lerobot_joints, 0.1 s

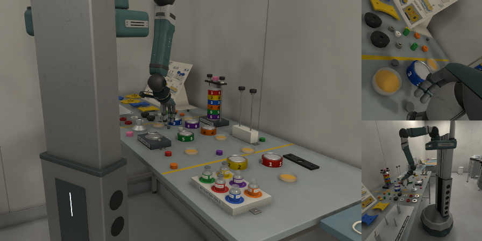R joints -3 87 109 -56 0, 459 37 39, 5 0 -100, 100 5 5, 26, tips 15 27 124, 24 68 125, 7 67 125. Torso joints 980. Base. Camera -742 -731 444, 83 48 -27, 51 -86 1
{"j1.pos": -3.1, "j2.pos": 87.2, "j3.pos": 108.9, "j4.pos": -55.7, "j5.pos": 0.1, "grip.pos": 27, "thumb_x.pos": 15.3, "thumb_y.pos": 26.7, "thumb_z.pos": 124.2, "index_x.pos": 23.9, "index_y.pos": 68.3, "index_z.pos": 125.1, "middle_x.pos": 6.5, "middle_y.pos": 67.3, "middle_z.pos": 125.0, "t1.pos": 980.1, "forward.pos": 0.0, "left.pos": 0.0, "turn_left.pos": 0.0}

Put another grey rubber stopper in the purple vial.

{"j1.pos": -3.2, "j2.pos": 90.5, "j3.pos": 105.0, "j4.pos": -55.1, "j5.pos": 0.2, "grip.pos": 22, "thumb_x.pos": 15.3, "thumb_y.pos": 31.7, "thumb_z.pos": 123.1, "index_x.pos": 23.9, "index_y.pos": 66.3, "index_z.pos": 124.1, "middle_x.pos": 6.5, "middle_y.pos": 65.3, "middle_z.pos": 124.0, "t1.pos": 980.2, "forward.pos": 0.1, "left.pos": 0.0, "turn_left.pos": 0.0}
